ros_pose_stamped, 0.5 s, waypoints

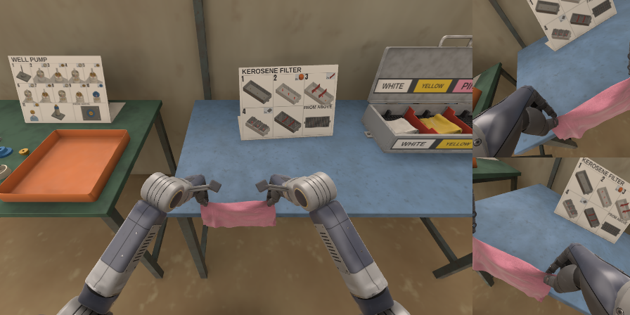R 488 -107 47, -2 21 -98, 100 1 -2, 0, tips 15 38 125, 17 52 126, 6 45 63, -10 43 56, -22 42 51. L 489 97 46, -1 -21 -98, -100 0 1, 0, tips 14 -38 125, 16 -52 126, 6 -45 63, -10 -43 56, -22 -42 51. Base. Head 0 45. Camera 114 0 616, 70 0 -71, 0 -100 0
right_pose: {position: {x: 0.4882, y: -0.1072, z: 0.0467}, orientation: {x: -0.701, y: -0.706, z: -0.069, w: 0.081}}
right_gripper: {position: 0.0000}
right_thumb: {thumb_x: 0.0151, thumb_y: 0.0380, thumb_z: 0.1251}
right_index: {index_x: 0.0166, index_y: 0.0524, index_z: 0.1259}
right_middle: {middle_x: 0.0061, middle_y: 0.0447, middle_z: 0.0628}
right_ring: {ring_x: -0.0100, ring_y: 0.0428, ring_z: 0.0557}
right_little: {little_x: -0.0218, little_y: 0.0416, little_z: 0.0508}
left_pose: {position: {x: 0.4888, y: 0.0969, z: 0.0456}, orientation: {x: 0.704, y: -0.703, z: 0.069, w: 0.079}}
left_gripper: {position: 0.0000}
left_thumb: {thumb_x: 0.0144, thumb_y: -0.0384, thumb_z: 0.1248}
left_index: {index_x: 0.0165, index_y: -0.0520, index_z: 0.1258}
left_middle: {middle_x: 0.0061, middle_y: -0.0448, middle_z: 0.0628}
left_ring: {ring_x: -0.0101, ring_y: -0.0427, ring_z: 0.0557}
left_little: {little_x: -0.0220, little_y: -0.0419, little_z: 0.0511}
base: {forward: 0.0000, left: 0.0000, turn_left: 0.000}
head: {pan: -0.002, tilt: 0.786}

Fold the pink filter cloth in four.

right_pose: {position: {x: 0.5377, y: -0.1070, z: 0.0368}, orientation: {x: -0.702, y: -0.704, z: -0.054, w: 0.095}}
right_thumb: {thumb_x: 0.0180, thumb_y: 0.0656, thumb_z: 0.1132}
right_index: {index_x: 0.0215, index_y: 0.0261, index_z: 0.1128}
right_middle: {middle_x: 0.0061, middle_y: 0.0448, middle_z: 0.0627}
right_ring: {ring_x: -0.0102, ring_y: 0.0430, ring_z: 0.0554}
right_little: {little_x: -0.0214, little_y: 0.0416, little_z: 0.0507}
left_pose: {position: {x: 0.5387, y: 0.0971, z: 0.0361}, orientation: {x: 0.705, y: -0.701, z: 0.052, w: 0.095}}
left_thumb: {thumb_x: 0.0178, thumb_y: -0.0640, thumb_z: 0.1139}
left_index: {index_x: 0.0221, index_y: -0.0256, index_z: 0.1127}
left_middle: {middle_x: 0.0062, middle_y: -0.0445, middle_z: 0.0635}
left_ring: {ring_x: -0.0106, ring_y: -0.0423, ring_z: 0.0561}
left_little: {little_x: -0.0216, little_y: -0.0419, little_z: 0.0511}
base: {forward: 0.0001, left: 0.0000, turn_left: 0.000}
